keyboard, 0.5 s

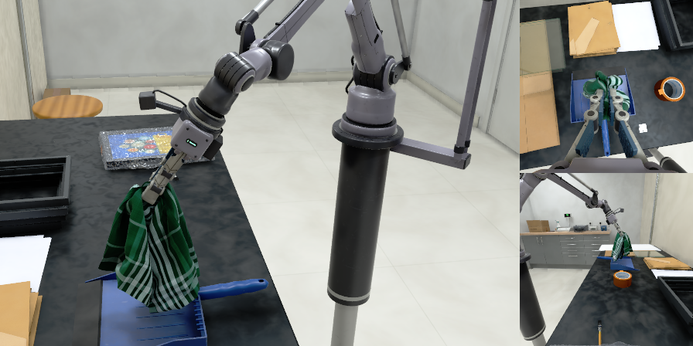R -157 465 899, -54 84 -3, -6 -1 100, 6. Camera 1431, 2 43 90, 100 -4 0

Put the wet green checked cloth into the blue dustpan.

> f92 s11 x2
